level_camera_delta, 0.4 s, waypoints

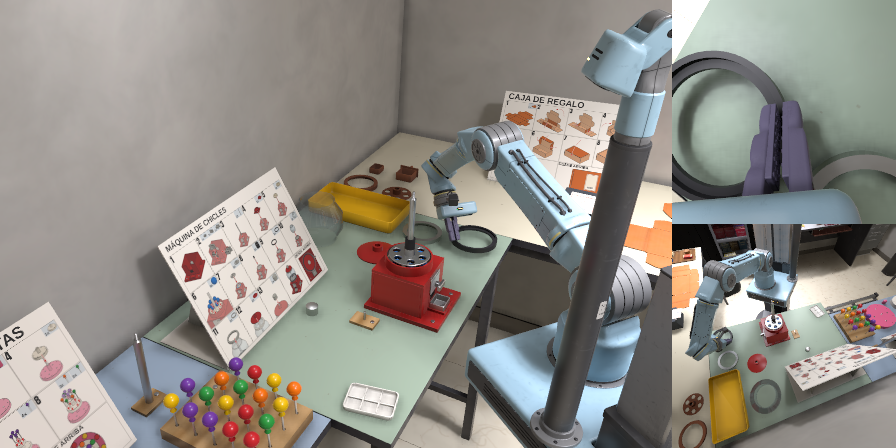R 323 877 1439, 18 76 -63, -96 0 -27, 3. Base. Camera 918, 0 50 86, 100 0 0

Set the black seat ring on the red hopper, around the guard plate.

R483371483501547500497 B500500500
